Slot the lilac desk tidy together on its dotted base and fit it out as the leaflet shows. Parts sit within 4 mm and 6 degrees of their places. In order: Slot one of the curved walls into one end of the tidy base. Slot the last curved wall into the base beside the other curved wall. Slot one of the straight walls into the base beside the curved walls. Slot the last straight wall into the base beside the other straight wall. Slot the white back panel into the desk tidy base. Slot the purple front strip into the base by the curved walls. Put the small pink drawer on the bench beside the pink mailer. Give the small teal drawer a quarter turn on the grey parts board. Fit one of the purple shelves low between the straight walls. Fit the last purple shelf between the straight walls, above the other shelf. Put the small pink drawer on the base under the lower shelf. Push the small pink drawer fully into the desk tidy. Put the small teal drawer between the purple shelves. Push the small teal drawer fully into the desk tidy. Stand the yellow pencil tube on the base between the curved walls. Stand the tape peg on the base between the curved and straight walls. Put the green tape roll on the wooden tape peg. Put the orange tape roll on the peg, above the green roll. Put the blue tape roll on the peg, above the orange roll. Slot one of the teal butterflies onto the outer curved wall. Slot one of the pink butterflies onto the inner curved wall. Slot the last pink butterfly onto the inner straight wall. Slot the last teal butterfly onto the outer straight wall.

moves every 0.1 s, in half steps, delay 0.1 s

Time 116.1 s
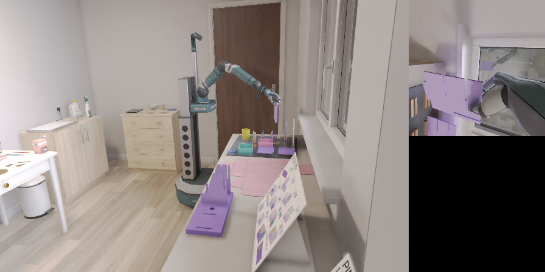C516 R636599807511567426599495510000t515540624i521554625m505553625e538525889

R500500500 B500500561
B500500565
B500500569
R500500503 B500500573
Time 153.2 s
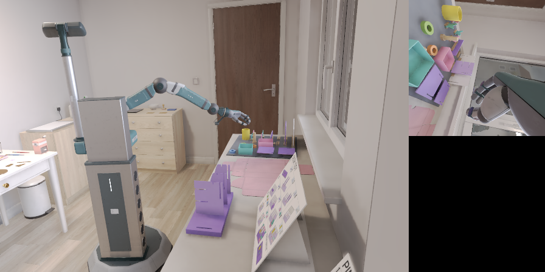C516 R561607695570556456563480575018t515530624i521563625m504564626e429539685

B539499481
B543499479
B547499479
R500500500 B549499478
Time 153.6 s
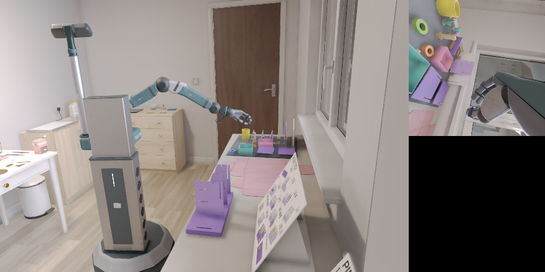C516 R563607700567556452568480571018t515530624i521563625m504564626e431539698

B553499476
B556499475
B559499473
B561498471
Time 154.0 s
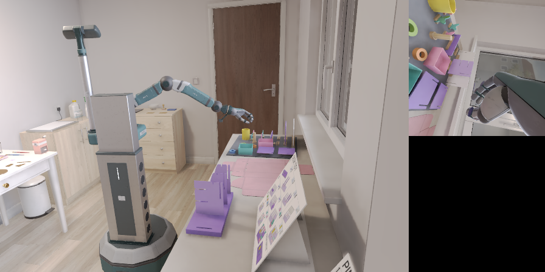C516 R567607708564556447573480566018t515530624i521563625m504564626e435539715

B563498470
B566498470
B568498470
B570498468
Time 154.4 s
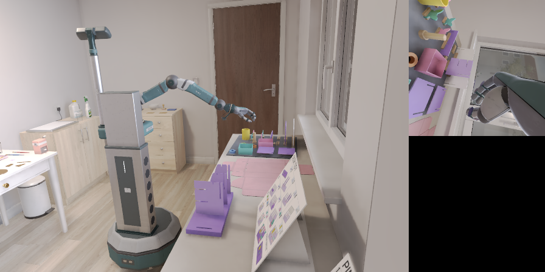C516 R573607716558556441578480559018t515530624i521563625m504564626e442539735

B571498468
B572498467
B573498466
B574497466
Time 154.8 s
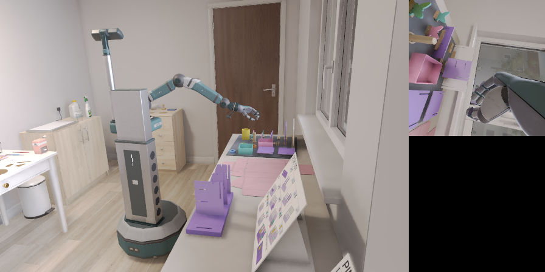C516 R580607726552556435584480551018t515530624i521563625m504564626e451539758

B574497466
B574497467
B575497467
B575498467
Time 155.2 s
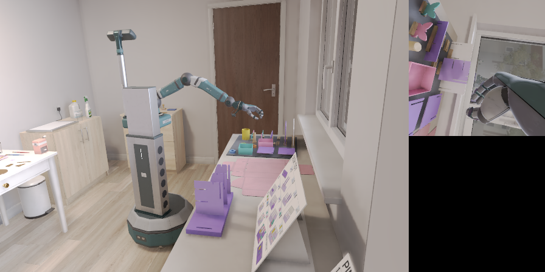C516 R588607733545556430589480541018t515530624i521563625m504564626e464539779

B574498468
B573497466
B571497466
B570498469
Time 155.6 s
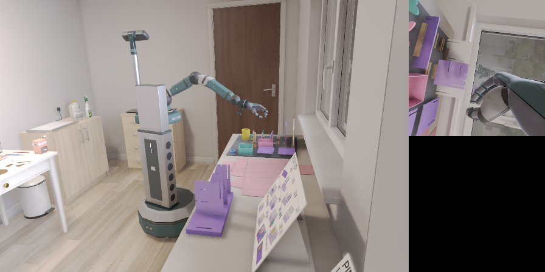C516 R597607741537556426593480531018t515530624i521563625m504564626e478539800

B569498471
B567498470
B566498470
B562498471
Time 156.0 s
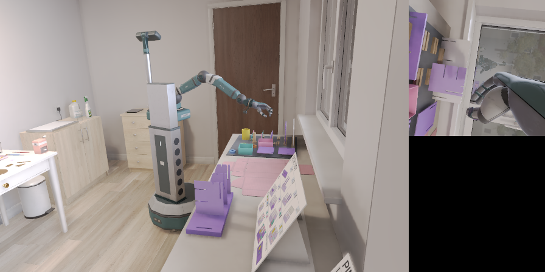C516 R606607748530556422595480523018t515530624i521563625m504564626e494539818

B560498472
B557498475
B555498476
B551499478
